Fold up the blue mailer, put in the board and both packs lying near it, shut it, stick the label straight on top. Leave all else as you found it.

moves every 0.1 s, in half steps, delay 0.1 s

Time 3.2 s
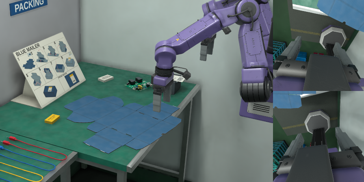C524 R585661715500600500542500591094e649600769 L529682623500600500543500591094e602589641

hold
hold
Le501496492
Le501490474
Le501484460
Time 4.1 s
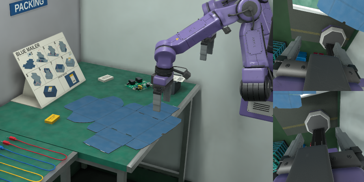C524 R585660715500600500542500591094e649600769 L529681623500600500543500591094e602587636

hold
B500500503
B500500510
B500500520
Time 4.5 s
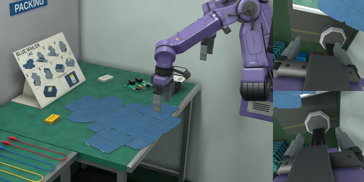C524 R585660715500600500542500591094e648600769 L529681623500600500542500591094e602587635

L500500498 B500500531
L500500496 B500500540
B500500549
B500500557
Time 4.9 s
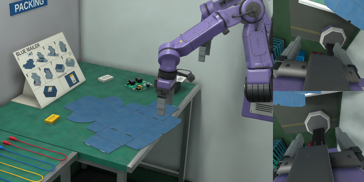C524 R580660708500600500533500594094e637600767 L533681611500600500533500594094e605587629

R500498498 L502500498 B500500565
B500500572
B500500577
R500500496 L500500498 B500500580
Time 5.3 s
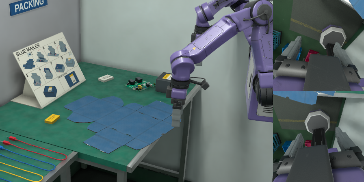C524 R573660692500600500515500599094e616600761 L545681588500600500515500599094e613587620

R500500498 B500500583
B500500585
B500500586
B500500584
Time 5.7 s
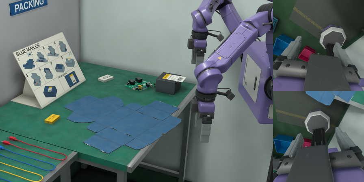C524 R568660671500600500491500600094e593600748 L566681564500600500491500600094e624587610

B500500582
B500500579
B500500574
B500500568
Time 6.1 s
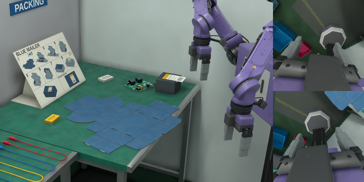C524 R568660650500600500468500595094e575600731 L591681545500600500468500595094e637587604

B500500561
B500500553
B500500544
R500500502 B500500535
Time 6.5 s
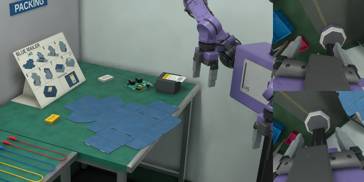C524 R571660634500600500451500587094e565600718 L613681535500600500451500587094e646587602

B500500526
L498500502 B500500516
R500500504 L496500502 B502500506
B510500500
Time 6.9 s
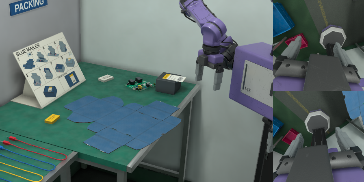C524 R573660629500600500446500584094e562600713 L620681533500600500447500585094e649587601

R498500502 B523500499
B538500499
B550500500
L493504495 B559500500
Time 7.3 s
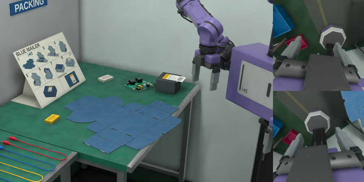C524 R561660623500600500447500585094e550600706 L608681526500600500447500585094e637587594

B563500500
B562500500
B558500500
B550500500
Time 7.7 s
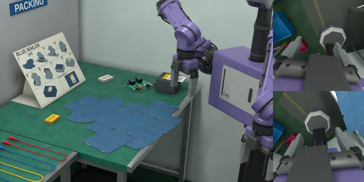C524 R541661610500600500447500585094e529600692 L588682514500600500447500585094e615587580

B539500500
B525500500
hold
B501500495
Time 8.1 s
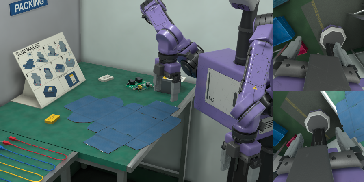C524 R528661602500600500447500585094e519600686 L575682506501600500447500585094e605587574

B498500486
B499500475
L494502499 B500500466
B501500457
